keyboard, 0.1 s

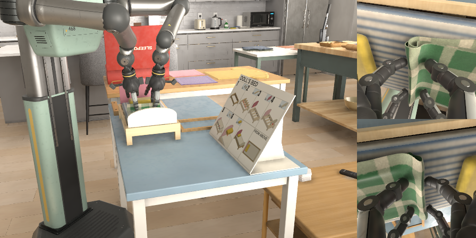R -213 412 1516, 9 96 25, -24 -22 95, 24, tips 0 -21 145, 23 96 135, 0 20 146, -23 95 135. L -129 415 1539, -19 97 17, 24 21 -95, 25, tips 0 21 144, 23 -96 134, 0 -22 146, -23 -97 134. Base. Camera 534, -1 31 95, 100 3 0

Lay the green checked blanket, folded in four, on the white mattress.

R> a2 r1 w7 i1 z30 thumb 0 2 1 middle 0 -2 0 L> a2 w6 i1 z27 thumb 0 -2 0 middle 0 2 0
